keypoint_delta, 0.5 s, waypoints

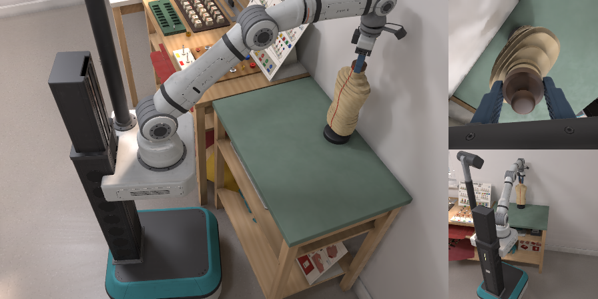R 454 818 1081, 0 100 0, -41 0 -91, 47. Base. Camera 1156, 1 76 65, 100 -1 0

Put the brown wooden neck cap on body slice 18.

R500501500512500524488500478 B501500501
